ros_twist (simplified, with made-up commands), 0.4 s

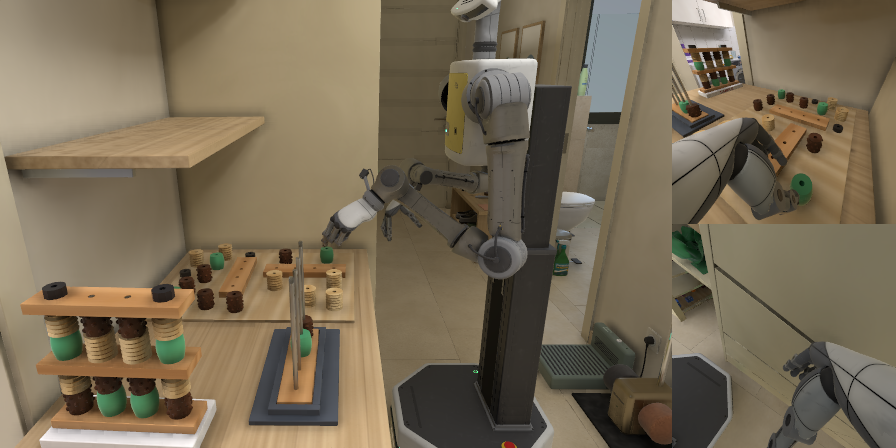R 222 -247 842, -38 0 -93, 93 2 -38, 104, tips 9 -10 133, 25 112 135, 7 113 135, -11 113 131. L 478 171 963, 38 -38 -84, -68 -74 3, 23, tips 14 -23 134, 16 -78 136, 7 -47 80, -11 -44 71. Base. Camera 446 1360 1400, 2 -95 -31, -100 -2 -1

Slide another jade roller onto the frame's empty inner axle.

right_twist: {linear: {x: 0.000, y: 0.001, z: 0.000}, angular: {x: 0.00, y: 0.00, z: 0.00}}
right_gripper: {position: 0.104}
right_thumb: {thumb_x: 0.000, thumb_y: 0.000, thumb_z: 0.000}
right_index: {index_x: 0.000, index_y: 0.000, index_z: 0.000}
right_middle: {middle_x: 0.000, middle_y: 0.000, middle_z: 0.000}
right_ring: {ring_x: 0.000, ring_y: 0.000, ring_z: 0.000}
left_twist: {linear: {x: 0.007, y: -0.012, z: -0.014}, angular: {x: 0.00, y: 0.00, z: 0.00}}
left_gripper: {position: 0.026}
left_thumb: {thumb_x: -0.002, thumb_y: 0.008, thumb_z: 0.000}
left_index: {index_x: 0.000, index_y: -0.007, index_z: 0.002}
left_middle: {middle_x: 0.000, middle_y: 0.000, middle_z: 0.000}
left_ring: {ring_x: 0.000, ring_y: 0.000, ring_z: 0.000}
cmd_vel: {linear: {x: 0.000, y: 0.000}, angular: {z: 0.000}}
